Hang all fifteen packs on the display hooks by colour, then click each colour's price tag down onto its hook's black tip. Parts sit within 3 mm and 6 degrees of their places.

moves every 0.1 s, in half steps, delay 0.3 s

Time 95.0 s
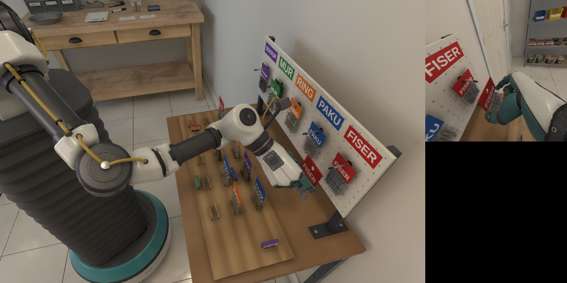C545 R560622336569571517523500403039t516510625i515583626m506545563r490543556l478542551e447591321

hold
hold
Rt501522497
hold
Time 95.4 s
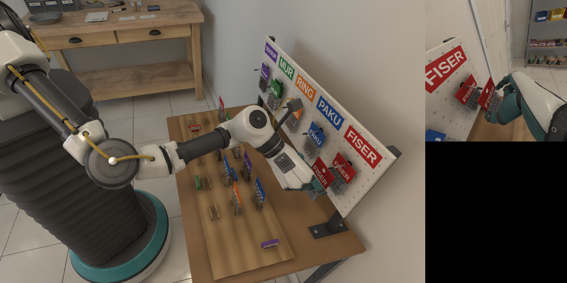C545 R564621334569571517523500403039t516510625i515583626m506545563r490543556l478542551e449591324

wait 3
R496496499
hold
R496494499
hold
hold
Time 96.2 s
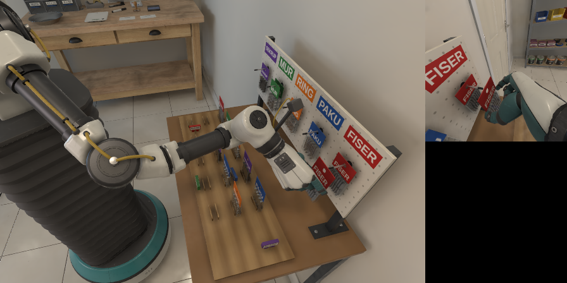C545 R565621334569571516523500403039t516510625i515583626m506545563r490543556l478542551e449592324

hold
R498496502501500496500
R498494502501498494500
R500494502500498488500
R501494504500498484500
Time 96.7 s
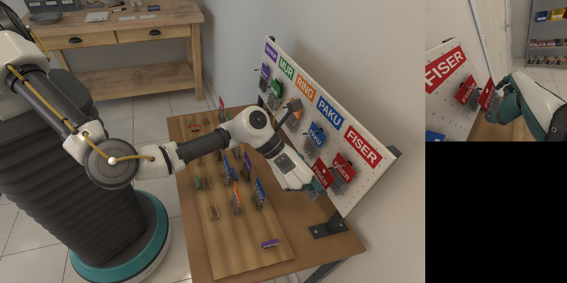C545 R564621334569571516523500403039t516510625i515583626m506545563r490543556l478542551e449591324

R503496504502500486500
R505496505502500488500t500522497
R513496506501500492500
R521496507
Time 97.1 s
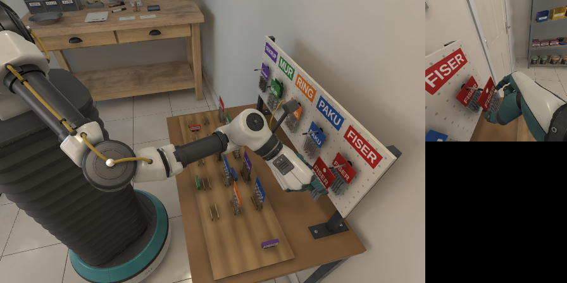C545 R565620334574565518524499403039t516510625i515583626m506545563r490543556l478542551e448592323

R529494508
R532496510
R530496510
R525496509
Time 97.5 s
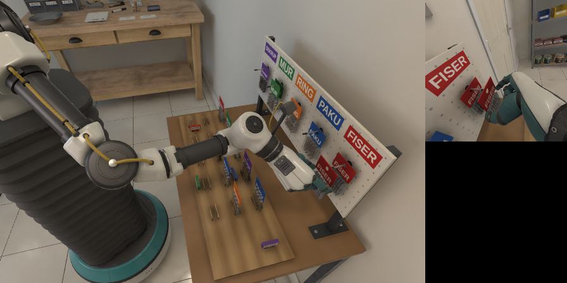C545 R568620335577561518524498403039t515510625i515583626m506545563r490543556l478542551e448594326

R515498506
R506500503
hold
hold
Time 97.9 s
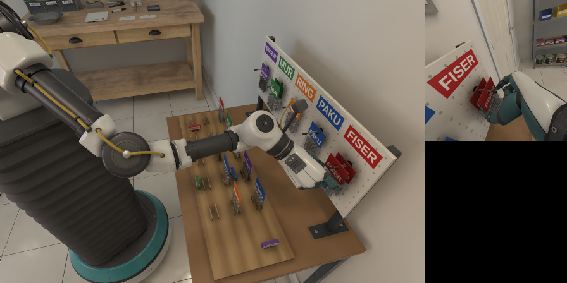C545 R574620337577561518524498403039t515510625i515583626m506545563r490543556l478542551e452595335

hold
hold
R496498501t501516498i501484498
Rt500506500i500494500
Rt500499500i500501500
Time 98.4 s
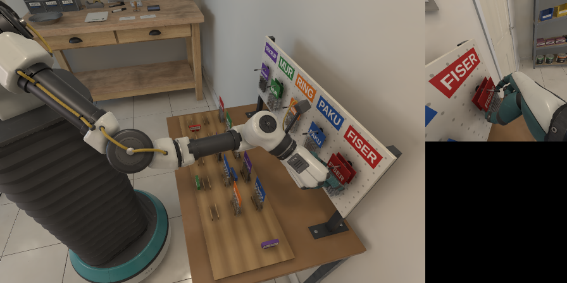C545 R576621337577561518524498403039t515510625i515583626m506545563r490543556l478542551e453596337

Rt500497500i500503500
Rt500495500i500505500
Rt500486500i500514500m500499505r500498504l500498504
R488496498t500488500i500512500m500498507l500499503
R475494495t500493500m500498508r500498507l501498506
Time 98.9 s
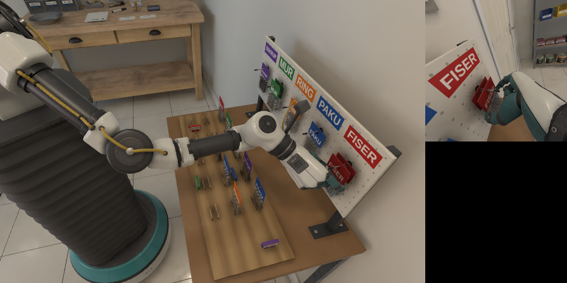C545 R576621337577561518524498403043t515507624i515585626m506545563r490543556l478542551e453596337

R450492489i500501500m500500506
R429494485t500501500m500501505r500500504l500500503
R410500490r500500502l500500502
R401504499r500500502l500500502
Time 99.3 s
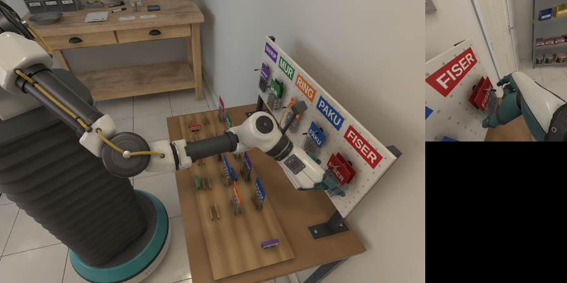C545 R573621336577561518524498403060t515495625i515598626m506542570r490541561l478540556e452596334

R398514522499500504500r500500502
R403524543499500506500
R407530559501500508500
R408532565501500508500
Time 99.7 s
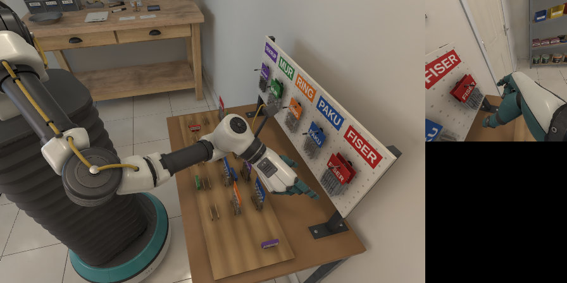C545 R555622335578561518524498403060t515496625i515598626m506544574r490541565l478539559e443588314

R410532567499500506500
R410532567499500506500
R410532567499500506500
R410532567499500506500
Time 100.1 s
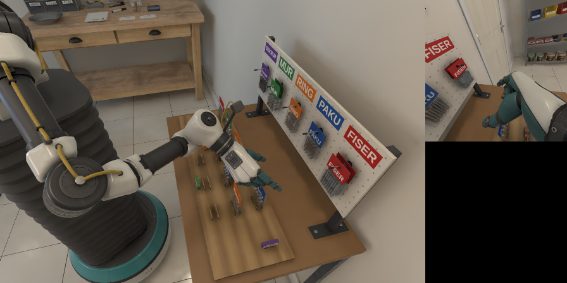C545 R536628346574564518524499403060t515496625i515598626m506544574r490541566l478539559e436590310

R416530564499500506500
R423528559501500506500
R434522549501500504500
R447518539501500504500
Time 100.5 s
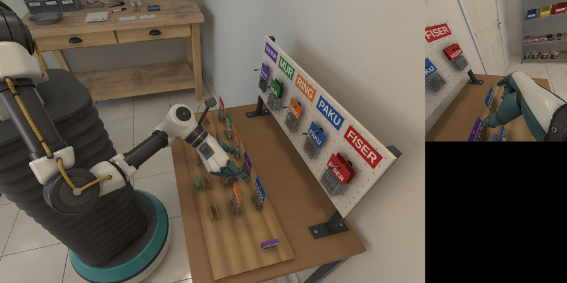C545 R518635359572568517524499403060t515496625i515598626m506544574r490541566l478539559e422608320

R462514529
R473510522500498502500
R482506515
R489502510
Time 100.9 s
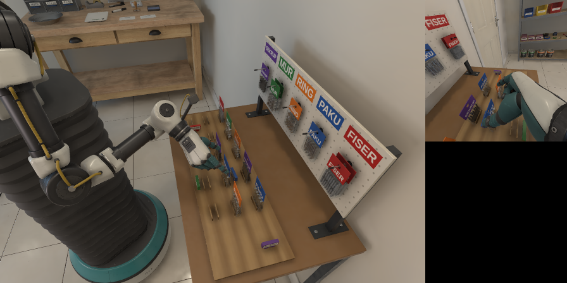C545 R505640368570570517523500403060t515496625i515598626m506544574r490541566l478539559e408619332

hold
hold
hold
hold
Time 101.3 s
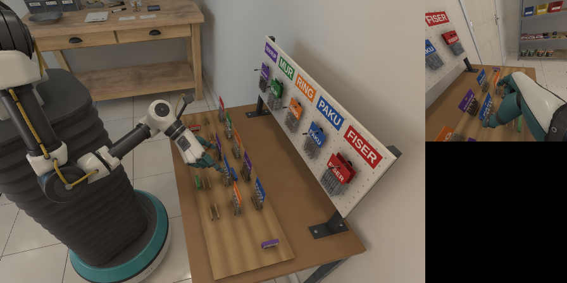C545 R502641370569570517524500403060t515496625i515598626m506544574r490541566l478539559e403621336

hold
hold
R501498504
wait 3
R503508504
R509520505498502500500
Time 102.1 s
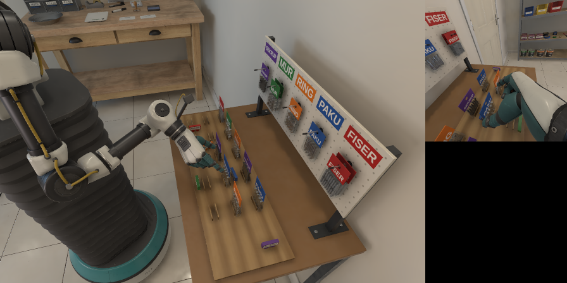C545 R502641370569570517524500403060t515496625i515598626m506544574r490541566l478539559e403621336

R519542508
R525558509
R527564508500500502500
R523560507
R517546508
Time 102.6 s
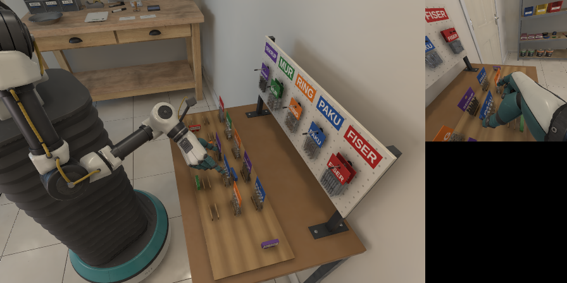C545 R504646371569571516523499403060t515496625i515598626m506544574r490541566l478539559e404622339

R511532505
R507516505
R502510502
hold
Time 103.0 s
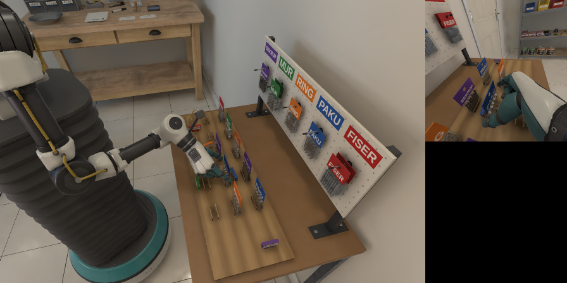C545 R509658372568571516523500403060t515496625i515598626m506544574r490541566l478539559e406623343

hold
R500496502
hold
hold
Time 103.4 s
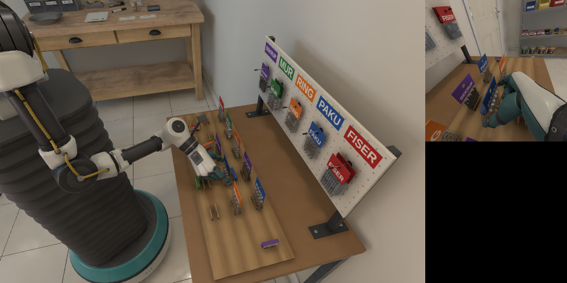C545 R510661372568571516523500403060t515496625i515598626m506544574r490541566l478539559e406623344

Rt500511500i500490500
R500500502
Rt500510499i500491499
Rt500509499i500492499
Rt500501500i500499500
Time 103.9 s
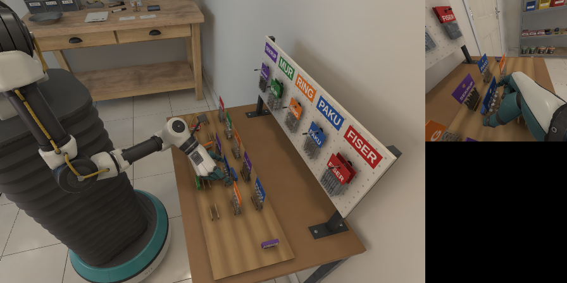C545 R511661372568571516523500403052t515501625i515592626m506544574r490541566l478539559e406623344

Rt500509500i500492500m500500499r500500499l501500499
Rt501517499i501484499m500500497r500500497l501500497
R498496500t502523497i502478497
R498488500500500498500i502479498m500500497r500500497
R498474502t501523497i502478497m500500497r500500497l500500498
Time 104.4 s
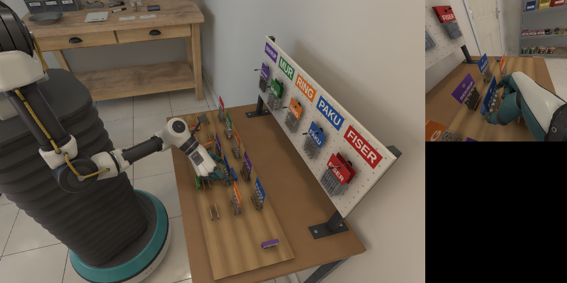C545 R511662372568571516523500403040t515509624i515585626m506544574r490541565l479539559e406623345

R498452502m500500497l500500498
R500432502500498500500m500500497r500500497l500501498
R510414501m500500497r500500497l501501498
R522402499
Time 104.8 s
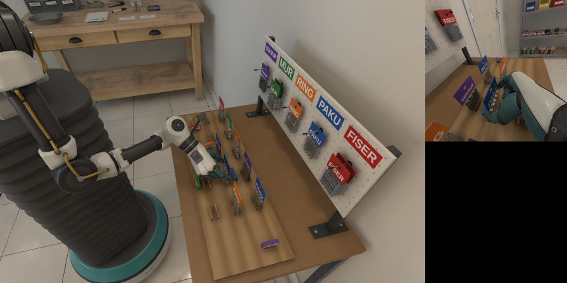C545 R511659372569571516523500403038t515511624i515584625m506544570r490541561l479539556e406623344

R544402496t502523497m500500497r500501497l500501498
R561412492
R581428489
R591444486m500501498r499501499l500501499
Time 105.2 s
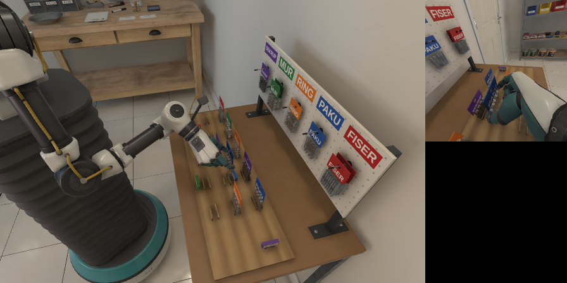C545 R513642372569571517524500403038t514511624i515584625m506544566r490541558l479540553e411621340

R599456485
R599462485
R591468486
R583472487
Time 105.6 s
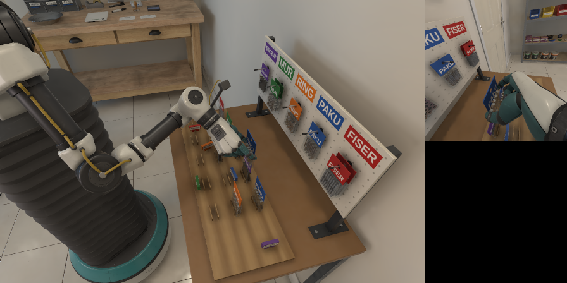C545 R530629369569571517524500403038t515511624i515584625m506544564r490542556l478542551e427615338

R569476491
R554480493
R536486495
R524488497
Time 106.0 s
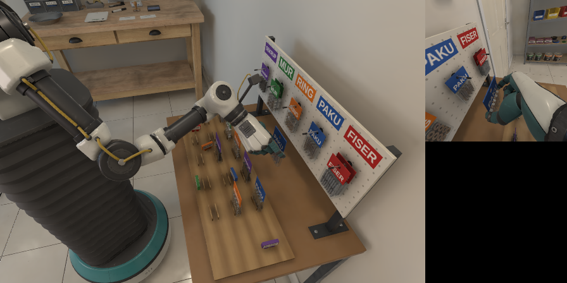C545 R549623366569571517524500403039t515511624i515584625m506545563r490542556l478542551e441609342

R514492498
R508492499
hold
hold
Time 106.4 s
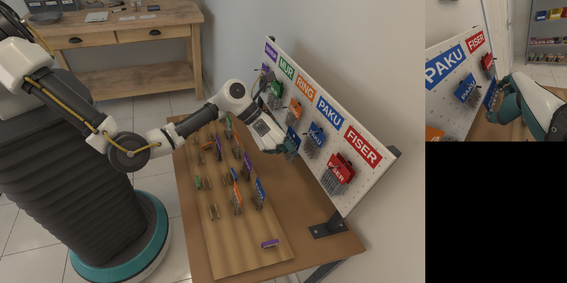C545 R556621365569571517524500403039t515511624i515584625m506545563r490542556l478542551e446606347

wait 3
R496494501
hold
hold
R496496501
hold
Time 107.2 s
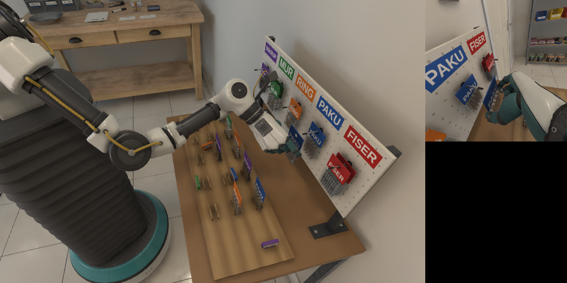C545 R557621365569571517524500403039t515511624i515584625m506545563r490542556l478542551e447605347

hold
R506496503502502500500
R515496506
R523496509
R525498507
R529496508t503523496r500501499
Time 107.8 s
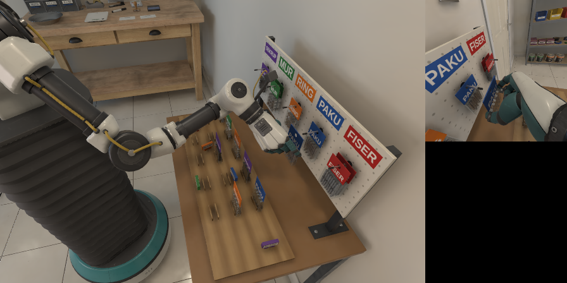C545 R557621365569571517524500403039t515511624i515584625m506545563r490542556l478542551e447605347

R531494508
R532494510500502500500
R527496508
R517498506
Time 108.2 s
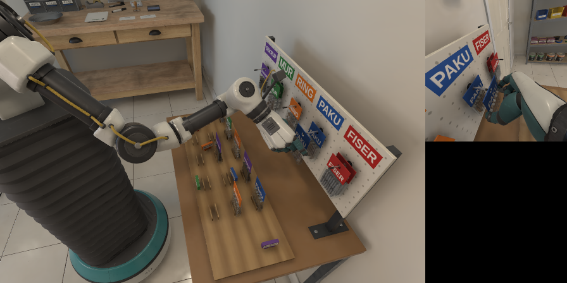C545 R563621366569571517523501403038t515511624i515584625m506545563r490542556l478542551e450604353

R508500503
hold
hold
hold
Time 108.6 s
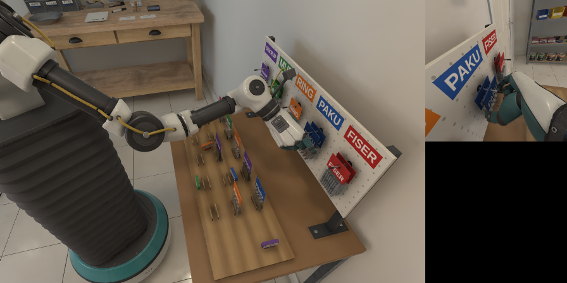C545 R569621368569571516522501403038t516511624i515584625m506545563r490543556l478542551e454601360

hold
R496498501t500517498i501483498
Rt500506500i500494500
Rt500499500i500501500
Rt500497500i500503500
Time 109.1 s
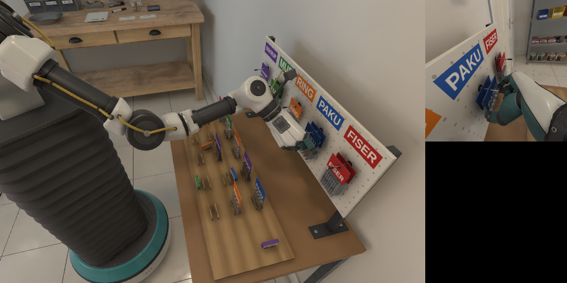C545 R570621368569571516522501403038t516511624i515584625m506545563r490543556l478542551e455600361

Rt500495500i500505500
Rt500484500i501515500m500499505r500498504l501498503
R488496498t500487500i501511500m500498507r500499504l500499503
R471494494t499492500i500506500m500498508r500498507l501498505
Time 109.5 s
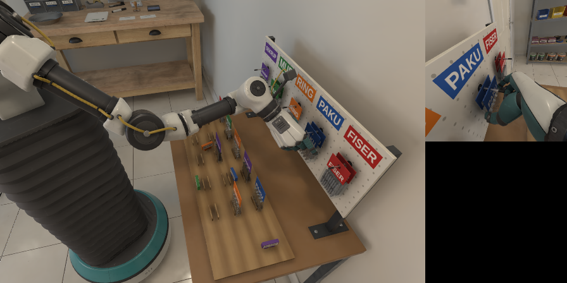C545 R569622368569571516522501403042t516509624i515587625m506545563r490543556l478542551e454601361

R446494487m500500506r500499505l500499503
R423494480m500501504r500500504
R400502479i500499500m500501503r500500502l500500502
R386512481500498500500r500500502
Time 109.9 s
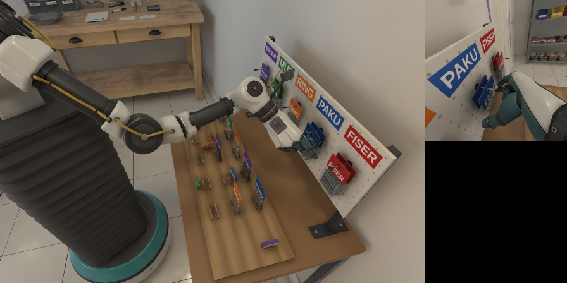C545 R566622367569571516522501403060t515495624i515598626m506543570r490541561l479540555e453602358

R383526487r500500502
R386534493r500500502l500500502
R387544499
R389548501
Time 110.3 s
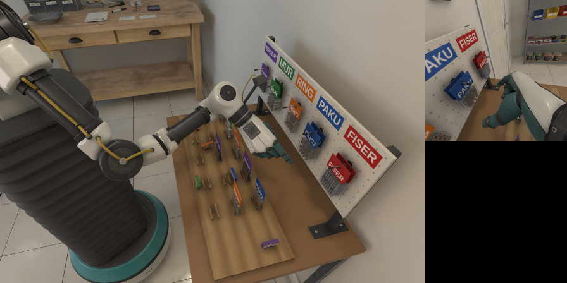C545 R547623363569570517523500403060t515496624i515597626m506544574r490540565l478540558e442607341

R393548502498498500500l501499501
R399544501
R415536501
R432530503
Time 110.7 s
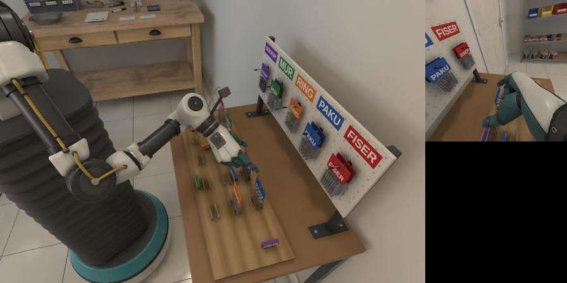C545 R525632362569570517523500403060t515496624i515597626m506544574r490541566l478540559e428611329

R452522502
R466514503
R480506503
R488504502
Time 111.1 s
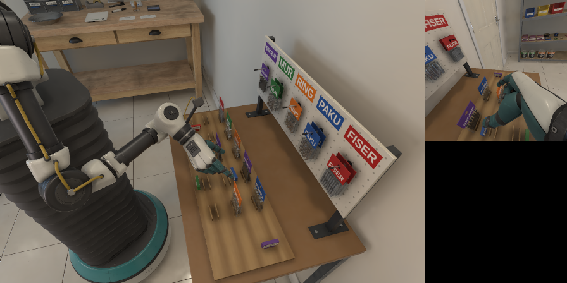C545 R509640362569570517524500403060t515496624i515597626m506544574r490540566l479539560e413615326

R494500503
hold
hold
hold
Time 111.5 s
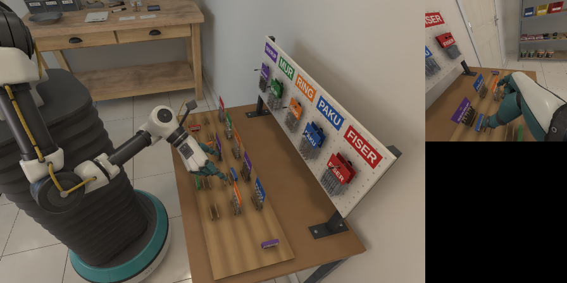C545 R505641362569570517524500403060t515496624i515597626m506544574r490540566l479539560e408616326

hold
hold
R503498504
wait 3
B500501500
B504508500
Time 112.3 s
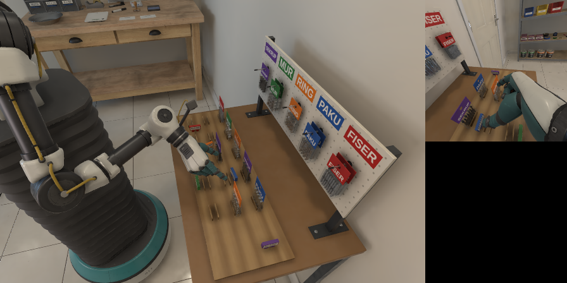C545 R505641363569570517524500403060t515496624i515597626m506544574r490540566l479539560e408616326

R499498504 B511520500
B519533500
B524544500
B527550500
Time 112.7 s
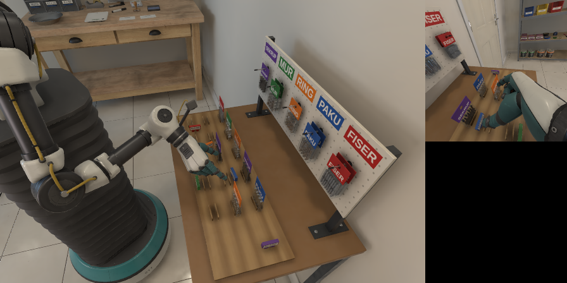C545 R505642364569570517524500403060t515496624i515597626m506544574r490540566l479539560e407616327

B527549500
B525545499
B519535499
B511521500
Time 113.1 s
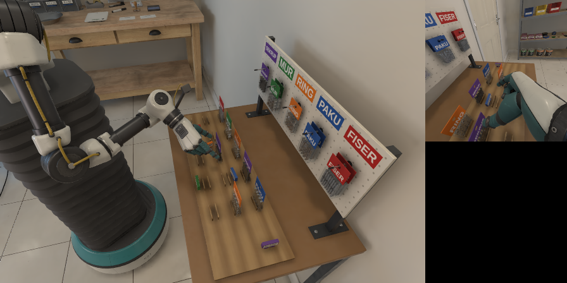C545 R498641386569570517524499403060t515496624i515597626m506544574r490540566l479539560e401617347

hold
hold
hold
hold
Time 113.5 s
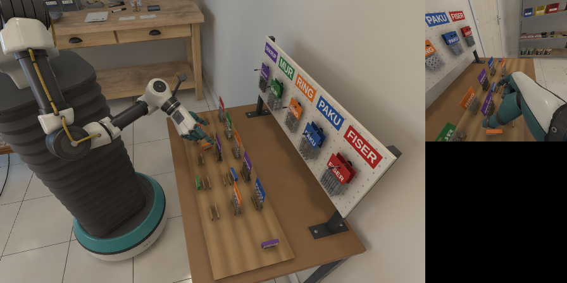C545 R495641400569570516524499403060t515496624i515597626m506544574r490540566l479539560e398616362

hold
hold
hold
hold
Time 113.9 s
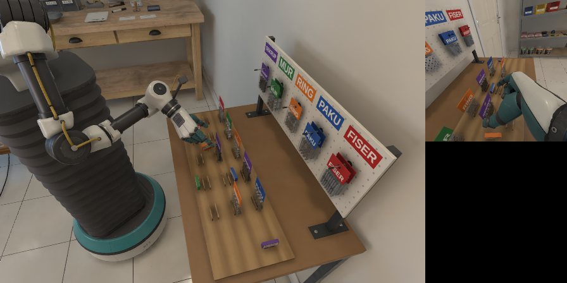C545 R495642398569571517524500403060t515496624i515597626m506544574r490540566l479539560e398616362

hold
hold
hold
R500496502
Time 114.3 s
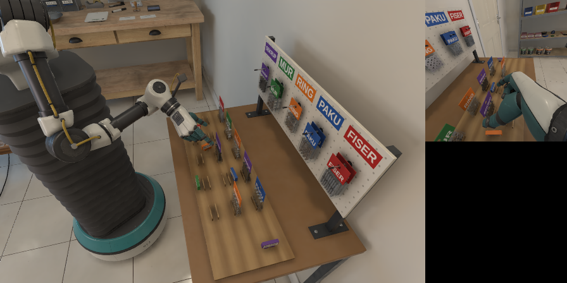C545 R495641399569570517524500403060t515496624i515597626m506544574r490540566l479539560e397616362

R502496500
hold
hold
R500500502
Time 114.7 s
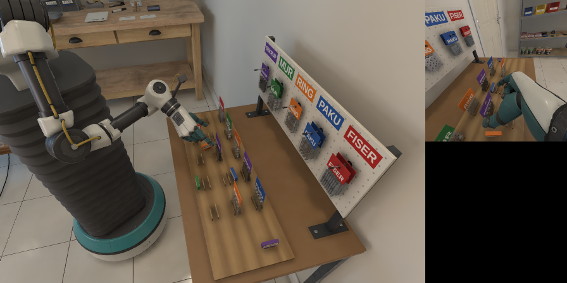C545 R495641399569570517524500403060t515496624i515597626m506544574r490540566l479539560e397616362

hold
hold
R503506504
R509520505500500502500
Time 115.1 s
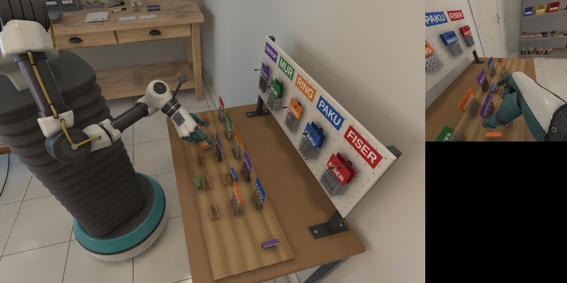C545 R496642398569570517524500403060t515496624i515597626m506544574r490540566l479539560e398616362

R519542507
R525558509
R528564510
R523558509
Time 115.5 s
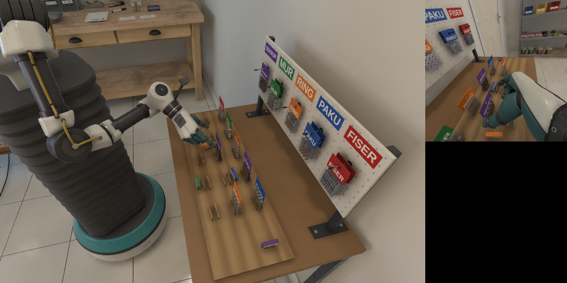C545 R497645399568571517524500403060t515496624i515597626m506544574r490540566l479539560e398617363

R517546508
R511532505
R506518503
R504508501
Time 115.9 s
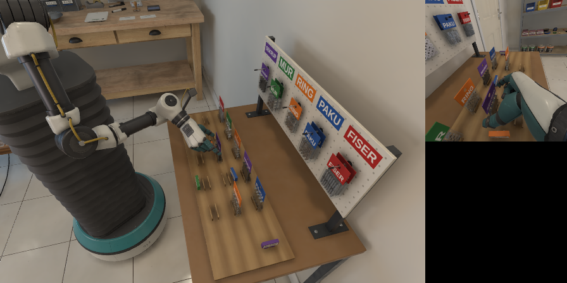C545 R502657400568571517524500403060t515496624i515597626m506544574r490540566l479539560e399620370

R500502502
hold
R498498502
hold
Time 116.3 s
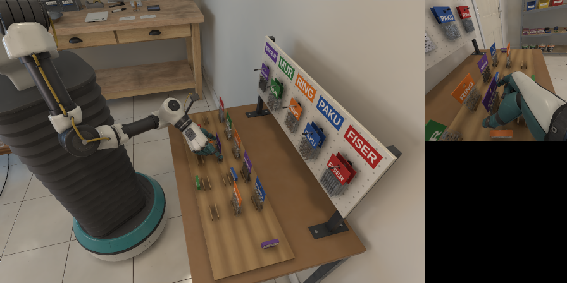C545 R504661400568571517524500403060t515496624i515597626m506544574r490540566l479539560e399620372

hold
R500498502t500512500i500489500
R500500500
Rt500511500i500490500
Rt500509500i500492500
Rt500504500i500496500r500500499l500500499
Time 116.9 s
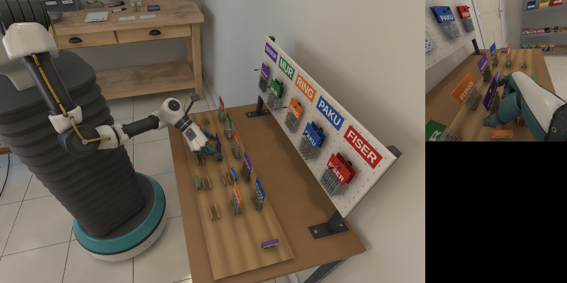C545 R504661400568571517524500403051t515501625i515591626m506544574r490540566l479539560e399621373

Rt501512499i501489499m500500497r500500497l500500498
Rt502520498i502481498l501500497
R498494502t502521498i502480498m500500497r500500497
R498486502t501523497i502477497m500500497r500500497l501501497
R498474502m500500497r500500497
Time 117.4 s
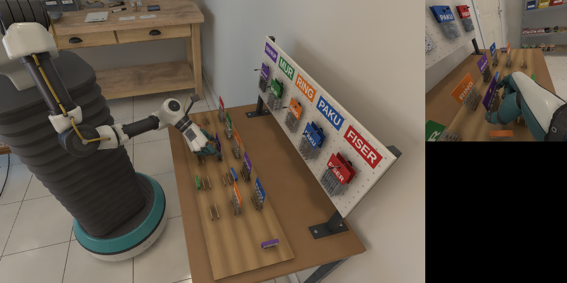C545 R504662400568571517524500403039t515510625i515584626m506544573r490540565l479539558e399621372

R500452502500502498500m500500497r500500497l500500498
R501428504m500500497r500500497l500500498
R506408513500500500500
R514398526t502522497m500500497r500501497l500501498
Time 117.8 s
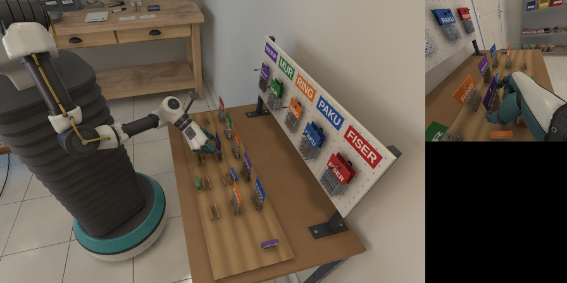C545 R503659400568571517524500403038t515511625i515584626m506544569r490540561l479540555e399620372

R527404549
R537418568m500500497l500501498
R544438585
R549454594m500501498r499501499l500501499
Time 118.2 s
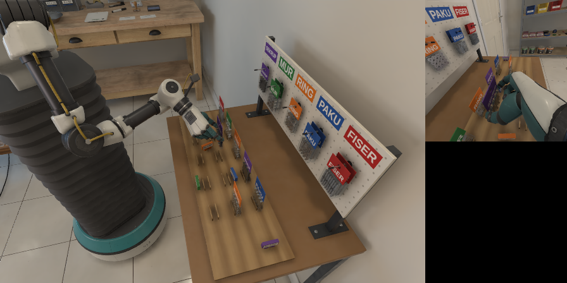C545 R505641403569571517524500403038t515511624i515584626m506544566r490541558l479540553e404618369

R552466600
R554472600
R554472598r500501499
R551474596
